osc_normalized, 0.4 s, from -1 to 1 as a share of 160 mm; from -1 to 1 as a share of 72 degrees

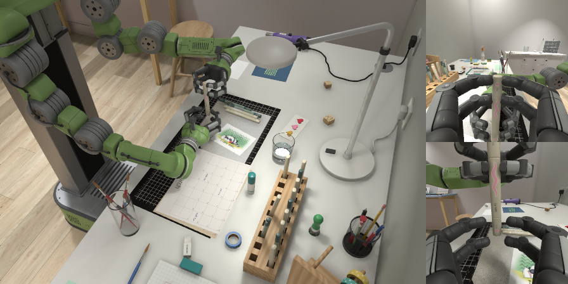R 554 64 99, -5 100 2, 100 5 1, 29, tips 19 -23 131, 18 22 131, -18 19 131, -18 -19 131. L 552 48 208, 0 -100 -2, -100 0 0, 9, tips 18 13 129, 18 -12 129, -18 -13 129, -18 12 129. Base. Camera 987 -783 973, -30 61 -73, 91 41 -4

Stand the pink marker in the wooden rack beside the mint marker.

[-0.038, -0.239, 0.085, -0.101, 0.020, -0.029, 0.58, -0.001, 0.007, -0.003, 0.000, 0.000, 0.000, 0.000, 0.000, 0.000, 0.000, 0.000, 0.000, 0.000, 0.000, 0.000, 0.000, 0.000, 0.000, 1.00, 0.000, 0.000, 0.000, 0.000, 0.000, 0.000, 0.000, 0.000, 0.000, 0.000, 0.000, 0.000, 0.000, 0.000, 0.000]
